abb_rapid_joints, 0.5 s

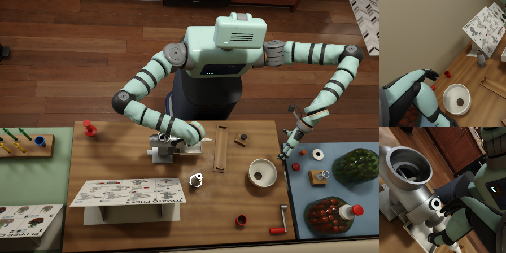R joints 94 69 -69 114 -97 114 27, 419 -177 935, 26 12 -96, -97 2 -26, 50, tips 13 8 104, 18 70 105, 3 72 105. L joints 142 89 -122 118 122 -45 42, 502 197 1030, -9 -23 -97, -92 40 0, 81, tips 12 26 94, 18 -104 94, 4 -104 96. Torso joints 169. Base. Camera 859 -370 2173, -37 15 -92, 11 99 12
T_ROB_R: MoveAbsJ [93.6,68.8,-68.8,114.0,-97.1,113.8,27.0], vmax, fine, tool0;
T_ROB_R: g_MoveTo 50.0;
T_ROB_R: Set_thumb [12.7,8.4,104.3];
T_ROB_R: Set_index [18.2,70.3,105.2];
T_ROB_R: Set_middle [3.3,71.7,104.8];
T_ROB_L: MoveAbsJ [142.3,88.7,-121.6,118.1,122.1,-45.2,41.7], vmax, fine, tool0;
T_ROB_L: g_MoveTo 80.6;
T_ROB_L: Set_thumb [12.5,25.6,94.4];
T_ROB_L: Set_index [17.9,-104.2,94.4];
T_ROB_L: Set_middle [3.9,-104.3,95.9];
Set_torso [168.7];
Set_base [0.0,0.0,0.0];

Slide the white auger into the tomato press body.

T_ROB_R: MoveAbsJ [90.8,64.4,-65.6,112.8,-95.1,108.0,31.3], vmax, fine, tool0;
T_ROB_R: g_MoveTo 50.4;
T_ROB_R: Set_thumb [12.5,7.3,104.6];
T_ROB_R: Set_index [18.2,70.6,105.1];
T_ROB_R: Set_middle [3.2,71.3,104.9];
T_ROB_L: MoveAbsJ [142.3,88.7,-121.6,118.1,122.1,-45.2,41.8], vmax, fine, tool0;
T_ROB_L: Set_thumb [12.5,25.7,94.3];
T_ROB_L: Set_index [17.8,-103.7,94.9];
